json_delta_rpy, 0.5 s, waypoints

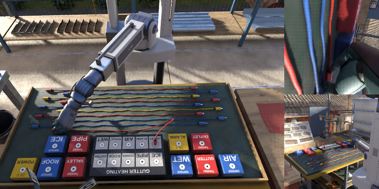R 632 -428 29, 5 -80 -60, 99 9 -4, 8, tips 13 29 122, 15 67 123, 6 37 87, -8 31 78, -18 32 70. Base. Camera 1138 -62 849, -64 4 -77, 7 100 0

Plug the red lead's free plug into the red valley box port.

{"arm": {"position": {"x": -0.4, "y": -0.8, "z": -5.4}, "rotation": {"roll": 0.4, "pitch": 0.5, "yaw": 0.0}, "grip": 0.05, "thumb": {"thumb_x": 2.0, "thumb_y": 0.9, "thumb_z": -0.1}, "index": {"index_x": 1.0, "index_y": -5.3, "index_z": -0.9}, "middle": {"middle_x": 0.0, "middle_y": 0.0, "middle_z": -0.1}, "ring": {"ring_x": 0.1, "ring_y": 0.0, "ring_z": -1.1}, "little": {"little_x": 0.3, "little_y": 0.3, "little_z": -0.2}}}
